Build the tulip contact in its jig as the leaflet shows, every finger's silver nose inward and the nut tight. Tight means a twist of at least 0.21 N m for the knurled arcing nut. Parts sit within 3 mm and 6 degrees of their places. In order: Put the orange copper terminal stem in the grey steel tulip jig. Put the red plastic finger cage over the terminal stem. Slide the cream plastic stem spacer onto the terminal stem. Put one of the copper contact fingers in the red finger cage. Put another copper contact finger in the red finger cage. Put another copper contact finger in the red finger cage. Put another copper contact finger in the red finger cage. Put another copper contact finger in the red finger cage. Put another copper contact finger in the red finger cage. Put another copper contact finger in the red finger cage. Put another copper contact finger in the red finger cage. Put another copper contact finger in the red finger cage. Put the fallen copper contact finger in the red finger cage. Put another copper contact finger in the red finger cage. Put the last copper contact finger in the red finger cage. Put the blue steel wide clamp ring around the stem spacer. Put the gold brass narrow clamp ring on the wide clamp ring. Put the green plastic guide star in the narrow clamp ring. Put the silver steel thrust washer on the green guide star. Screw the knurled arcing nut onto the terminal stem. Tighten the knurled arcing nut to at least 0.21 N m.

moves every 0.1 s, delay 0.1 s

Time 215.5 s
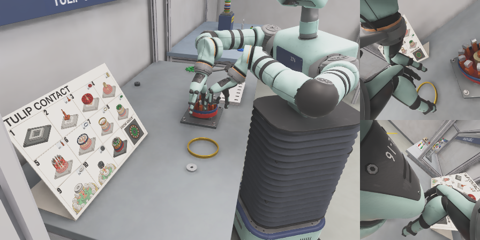C531 R514604450501600499444499417051t512496605i513582606m505537562e533570543 L532606454498600502597502524043t513498605i513423606m505463562e581563388

R500483501e510481496 L500479502e503474506
R501481501e510480496 L500478502e503473506
R501482501e510481495 L500479502e503473506
R500484501e510483495 L499480502e502474506
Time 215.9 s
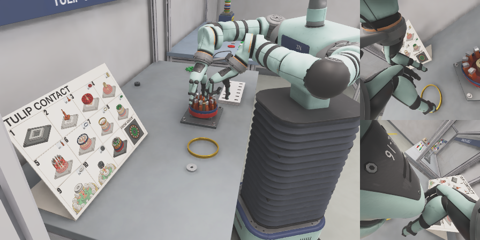C531 R514595450501600499444499417051t512496605i513582606m505537562e537561543 L531597453498600502597502524043t513498605i513423606m505463562e584552389

R500488501502502502500e510485495 L499484502499499498500e501477506
R499494500e507493495 L499490501e500484505
R500500500501502502500 L499497501e498492503
R500503501 L499499502498500498500
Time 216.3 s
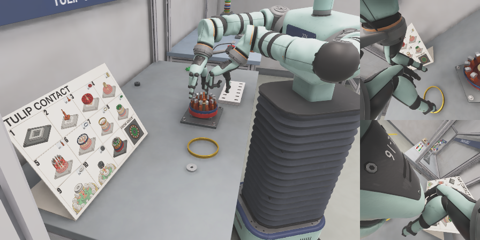C531 R514592449502600499444500417051t512496605i513582606m505537562e540558541 L531593453498600502597501524043t513498605i513423606m505463562e585545390

L499497502
hold
hold
R501510501500505500500t500503500i500497500 L498497492502502499500
